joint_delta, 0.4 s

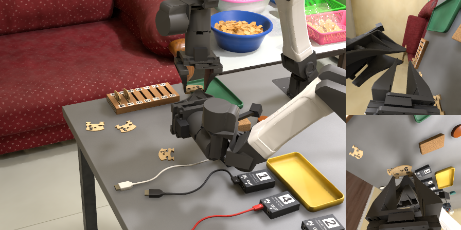R joints 14 20 77 77 78 -61, 415 -214 132, 5 22 -97, -97 24 1, 45. L joints 38 53 88 -54 39 93, 416 -183 121, 2 -100 3, -1 -3 -100, 28. Camera 890 871 797, -31 -79 -53, -94 35 2

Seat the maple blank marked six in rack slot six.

R500500500500500500498 L515534435518500505500
